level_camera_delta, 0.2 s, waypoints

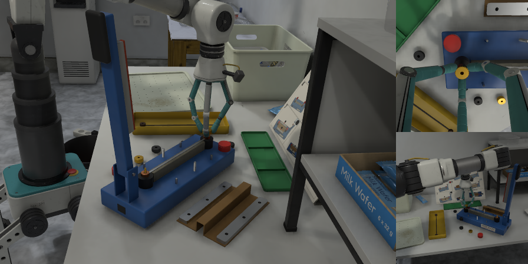R 45 482 959, 0 100 0, -92 0 -38, 19, tips 0 -16 199, 14 8 199, -13 8 200. Base. Camera 1282, 2 45 89, 100 -4 0

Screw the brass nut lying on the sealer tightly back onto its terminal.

R500500499500555500485t500509497i488493496m513492496 B500500500
